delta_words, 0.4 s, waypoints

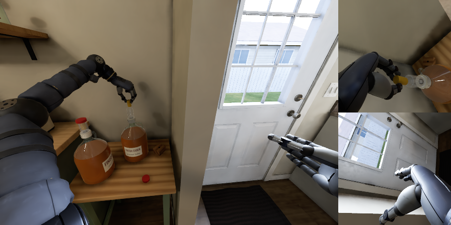R 297 185 238, -41 -1 91, 86 33 39, 96, tips 15 -12 123, 21 106 124, 4 106 125, -13 107 122, -28 104 102. L -226 201 602, -3 96 29, -100 0 -10, 13, tips 15 -31 124, 24 -60 125, 6 -57 125, -10 -43 56, -22 -42 51. Base. Camera 1316, 0 42 91, 100 0 0

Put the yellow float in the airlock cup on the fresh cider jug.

R right 0 L down 2 tipnear 1 close 12t502488497i499507498m500503499r501501500l501501500 B500500500
